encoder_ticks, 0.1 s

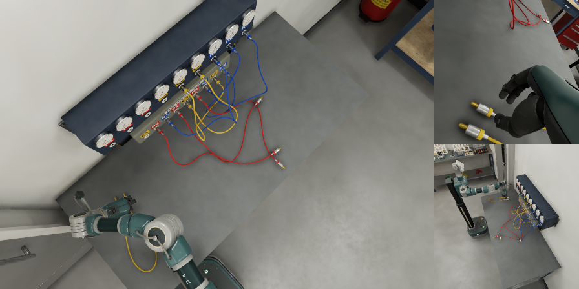R joints 96 14 -116 65 -94 105 -21, 616 -145 57, 8 -7 -99, -34 -94 4, 24, tips 16 27 124, 24 67 126, 6 66 125, -10 40 66, -22 39 60. Torso joints 674. Base. Camera 321 -393 1322, 16 -15 -97, -69 -72 0
3135,2212,731,2783,977,3241,1806,24,16,27,124,24,67,126,6,66,125,-10,40,66,-22,39,60,674,0,0,2048

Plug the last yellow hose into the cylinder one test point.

3114,2196,724,2734,966,3224,1782,24,15,27,124,24,67,126,7,66,125,-10,41,66,-21,39,59,674,0,0,2048
